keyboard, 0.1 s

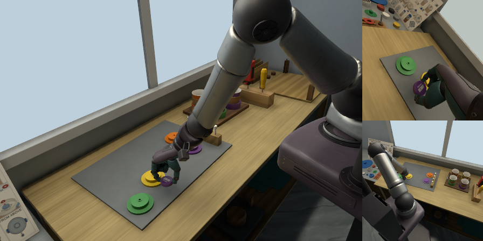R -80 582 652, 0 100 0, -97 0 23, 23, tips 15 19 125, 15 72 125, 7 44 71, -10 40 62, -21 39 57. Base. Camera 645, -3 49 87, 100 5 0

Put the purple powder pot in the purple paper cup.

> d8 r16 w15 e1 x15 thumb -1 -1 -1 ring 0 0 -1
